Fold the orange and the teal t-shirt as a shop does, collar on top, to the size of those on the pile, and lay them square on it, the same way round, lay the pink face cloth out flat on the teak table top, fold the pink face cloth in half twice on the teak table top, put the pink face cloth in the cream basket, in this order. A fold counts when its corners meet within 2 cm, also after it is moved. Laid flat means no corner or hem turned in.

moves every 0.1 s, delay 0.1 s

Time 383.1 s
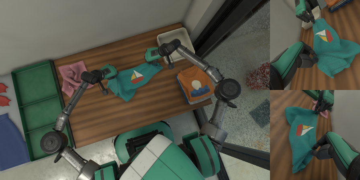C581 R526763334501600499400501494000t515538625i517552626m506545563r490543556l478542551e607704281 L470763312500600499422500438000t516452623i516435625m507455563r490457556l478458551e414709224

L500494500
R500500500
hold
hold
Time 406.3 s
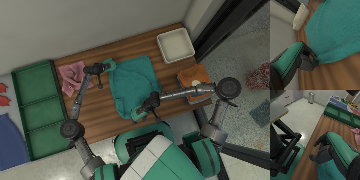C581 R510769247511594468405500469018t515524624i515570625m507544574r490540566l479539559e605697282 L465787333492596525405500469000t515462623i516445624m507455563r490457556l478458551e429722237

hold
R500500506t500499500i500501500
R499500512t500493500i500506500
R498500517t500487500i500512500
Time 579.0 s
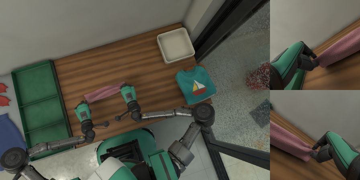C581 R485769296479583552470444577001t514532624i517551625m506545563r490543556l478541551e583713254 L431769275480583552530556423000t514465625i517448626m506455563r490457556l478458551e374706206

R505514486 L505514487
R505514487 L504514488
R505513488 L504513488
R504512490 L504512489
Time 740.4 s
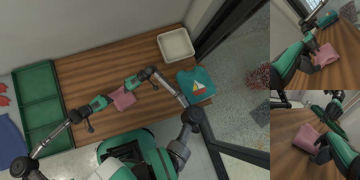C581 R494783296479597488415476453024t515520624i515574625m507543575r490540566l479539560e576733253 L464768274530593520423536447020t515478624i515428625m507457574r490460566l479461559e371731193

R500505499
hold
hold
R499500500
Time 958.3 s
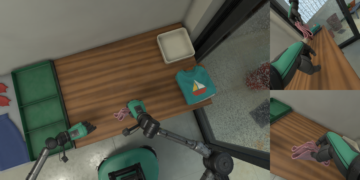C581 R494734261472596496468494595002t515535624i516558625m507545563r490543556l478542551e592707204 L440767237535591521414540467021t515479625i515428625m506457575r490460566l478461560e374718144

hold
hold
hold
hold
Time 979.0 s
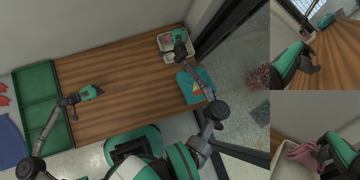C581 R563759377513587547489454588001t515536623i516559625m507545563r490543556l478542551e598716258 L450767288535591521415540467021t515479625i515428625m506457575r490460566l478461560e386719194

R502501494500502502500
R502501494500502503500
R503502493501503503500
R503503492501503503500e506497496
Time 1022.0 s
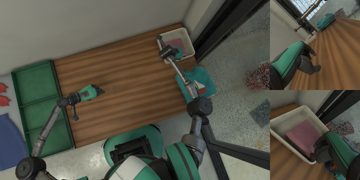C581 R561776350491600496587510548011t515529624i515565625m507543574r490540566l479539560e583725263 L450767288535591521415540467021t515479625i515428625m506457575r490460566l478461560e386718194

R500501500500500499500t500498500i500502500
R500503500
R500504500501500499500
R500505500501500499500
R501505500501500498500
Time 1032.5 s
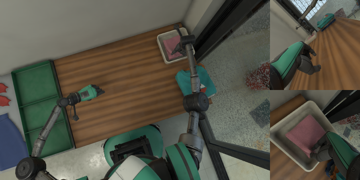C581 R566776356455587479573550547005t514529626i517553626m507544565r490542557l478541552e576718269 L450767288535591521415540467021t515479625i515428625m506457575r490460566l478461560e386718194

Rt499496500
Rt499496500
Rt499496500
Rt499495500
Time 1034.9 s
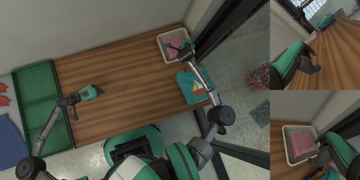C581 R570754351497600505539497592040t515509624i515584625m507543574r490540566l479539560e604716253 L450767288535591521415540467021t515479625i515428625m506457575r490460566l478461560e386719194

R506488491509487496500
R506489491509489497500
R505490492508490497500
R505492492507490497500
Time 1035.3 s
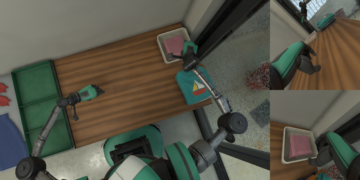C581 R572749347501598518523482596040t515509624i515584625m507543574r490540566l479539560e613710244 L450767288535591521415540467021t515479625i515428625m506457575r490460566l478461560e386719194

R505493493506491497500
R504495494505493497500
R502496496
hold
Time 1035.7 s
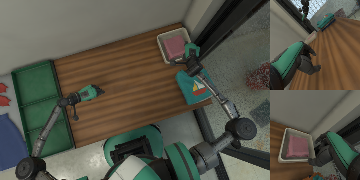C581 R574747345503597526511474596040t515509624i515584625m507543574r490540566l479539560e618703238 L450767288535591521415540467021t515479625i515428625m506457575r490460566l478461560e386719194

hold
hold
R495498497500499500500t500495500i500505500 L500497498t500505500i500495500
R491496493500498500500t500490500i500510500 L499494497t500511500i500489500
R486494490500498500500t500485500i500515500 L498491495t500516500i500485500
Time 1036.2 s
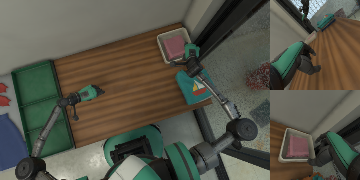C581 R573746344503597526510474596044t515507624i515587625m507543574r490540566l479539560e618702238 L450767287535591521415540467025t515481625i515425625m506457575r490460566l478461560e386718194

R484493489500498500500t500485499i500514499 L498490494t500518500i500483500
R482492487500497500500i500509499 L498488494t500518500i500483500
R480491486500496500500 L499487494t500516499i500484499
R478490484500496500500 L498485493
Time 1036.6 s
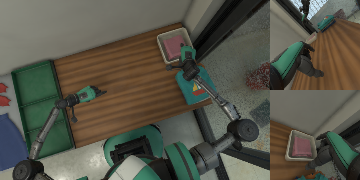C581 R566744339502596526506474596069t515490624i515604624m507543574r490540566l479539560e619701237 L450763285534591521415540467059t515504625i515402626m506457575r490460566l478461560e384717192

R476490483500496501500 L498485492
R475489482500496501500 L498484492
R474489482499496500500 L498484492
R474490482499496500500 L498483491
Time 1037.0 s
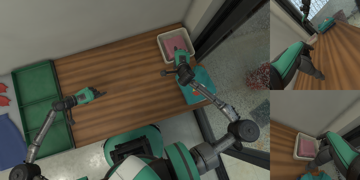C581 R556740333500596527501473596069t515490623i515604624m507543574r490540566l479539560e619701237 L449757282534591522415540467068t515510624i515398625m506457575r490460566l478461560e382714189

R474490482500496500500 L498484491
R475489483500496500500 L498484492
R475489483500496500500 L498484492e496490493
R476491484500496500500 L498485492
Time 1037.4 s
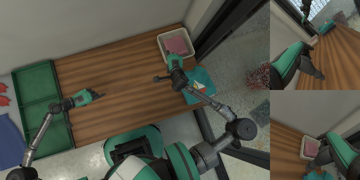C581 R546735326499596526496474596069t515490623i515604624m507543574r490540566l479539560e618702239 L448750279534591522415540467068t515510624i515398625m506457575r490460566l478461560e380711185

R478492485500496500500 L498487493
R481492486500496500500 L499488494
R483492488499497500500 L498489494
R485494490499498500500 L498490495
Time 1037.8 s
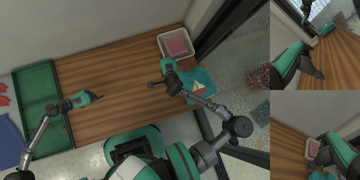C581 R538732319498596526491473596069t515490623i515604624m507543574r490540566l479539560e616705241 L447745276534591522415540467068t515510624i515398625m506457575r490460566l478461560e379708183

R488495491500498500500 L499492496
R493497495
R498498498
hold
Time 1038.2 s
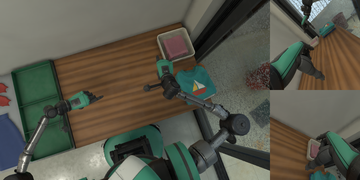C581 R533731317497596526489474596069t515490623i515604624m507543574r490540566l479539560e614707243 L447742275534591522415540467068t515510624i515398625m506457575r490460566l478461560e379707181

R500500500
hold
hold
hold
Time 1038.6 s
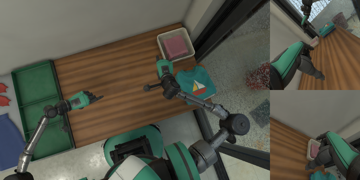C581 R533731317497596526489474596069t515490623i515604624m507543574r490540566l479539560e614707244 L447742275534591522415540467068t515510624i515398625m506457575r490460566l478461560e379707181

hold
hold
hold
hold
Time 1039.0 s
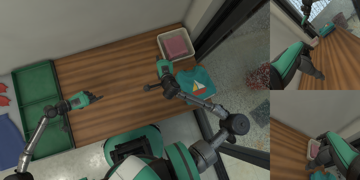C581 R533731317497596526489474596069t515490623i515604624m507543574r490540566l479539560e614707244 L447742275534591522415540467068t515510624i515398625m506457575r490460566l478461560e379707181

done
